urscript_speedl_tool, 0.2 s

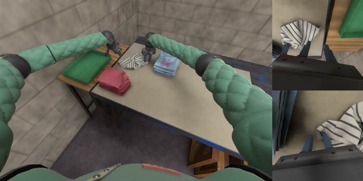R 102 683 873, -5 100 -1, -95 -5 -30, 32. L -147 586 837, 19 88 42, -79 -12 61, 46. Base. Head 0 52. Camera 1521, 0 79 61, 100 0 0

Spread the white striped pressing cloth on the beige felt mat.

speedl(in_tool([-0.002, 0.013, 0.001, -0.04, -0.01, 0.00]), a=5) # right
rq_move(195) # right
speedl(in_tool([-0.001, -0.001, 0.001, 0.00, 0.00, 0.00]), a=5) # left
rq_move(148) # left
set_base([0.000, 0.000, 0.00])
set_head([0.00, 0.00])
